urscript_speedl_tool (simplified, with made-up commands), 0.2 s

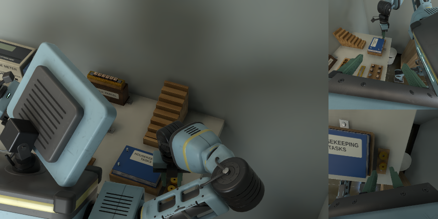R 26 1235 905, 0 100 -1, 100 0 -2, 35. L -361 1040 988, 82 54 -18, -31 14 -94, 110. Base. Camera 1295, 0 71 70, 100 0 0

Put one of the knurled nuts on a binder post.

right: speedl(in_tool([-0.002, 0.000, -0.001, 0.02, -0.02, -0.03]), a=5)
right: rq_move(174)
left: speedl(in_tool([0.000, 0.000, 0.000, 0.00, 0.00, 0.00]), a=5)
left: rq_move(0)
set_base([0.000, 0.000, 0.00])
